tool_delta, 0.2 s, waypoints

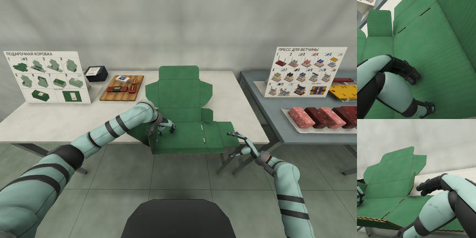R 238 501 255, -89 40 22, 8 -33 94, 81, tips 13 -11 103, 18 89 104, 3 90 105. L -65 528 335, -13 99 -6, -90 -14 -42, 45, tips 13 -11 105, 18 -69 105, 3 -68 105. Base. Head 0 43. Camera 1347, 0 78 63, 100 0 0

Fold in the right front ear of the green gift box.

R516504525501500500500t500500500i499500500m500500500 L500500513496500500507t500500500i498489500m501497501 B500500500
